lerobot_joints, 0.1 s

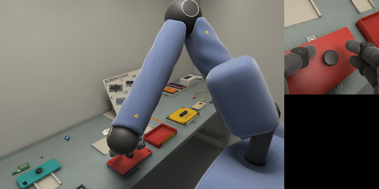R joints 145 -13 -107 128 -81 19 -40, 525 80 77, 57 -43 -70, -32 -90 29, 54, tips 0 -39 177, 15 33 177, -15 43 179. Torso joints 449. Base. Camera -87 397 632, 78 -50 -39, -54 -84 -1
{"j1.pos": 145.5, "j2.pos": -13.4, "j3.pos": -107.2, "j4.pos": 128.0, "j5.pos": -81.0, "j6.pos": 18.9, "j7.pos": -39.9, "grip.pos": 36, "thumb_x.pos": 0.0, "thumb_y.pos": -38.6, "thumb_z.pos": 176.9, "index_x.pos": 15.2, "index_y.pos": 33.0, "index_z.pos": 177.3, "middle_x.pos": -15.2, "middle_y.pos": 43.5, "middle_z.pos": 178.8, "t1.pos": 449.0, "forward.pos": 0.0, "left.pos": 0.0, "turn_left.pos": 0.0}

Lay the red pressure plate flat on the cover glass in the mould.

{"j1.pos": 153.1, "j2.pos": -12.4, "j3.pos": -108.5, "j4.pos": 127.7, "j5.pos": -75.4, "j6.pos": 23.0, "j7.pos": -42.7, "grip.pos": 49, "thumb_x.pos": 0.0, "thumb_y.pos": -49.2, "thumb_z.pos": 176.3, "index_x.pos": 15.2, "index_y.pos": 46.7, "index_z.pos": 177.7, "middle_x.pos": -15.2, "middle_y.pos": 48.7, "middle_z.pos": 178.3, "t1.pos": 448.4, "forward.pos": 0.0, "left.pos": 0.0, "turn_left.pos": 0.0}
